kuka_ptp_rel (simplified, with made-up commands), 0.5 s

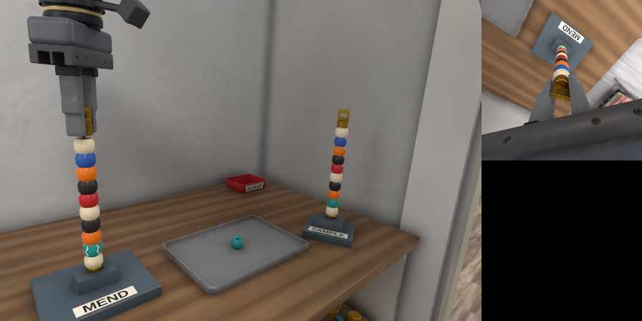R joints -24 37 56 0 86 -33, 550 215 253, 1 1 -100, -84 55 0, 21. Torso joints 441. Base. Camera 104 268 314, 80 -55 -24, -56 -83 4

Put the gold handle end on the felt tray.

PTP_REL {A1 3.00, A2 -1.78, A3 -1.78, A4 0.00, A5 3.41, A6 6.22}
GRIP(0.0)
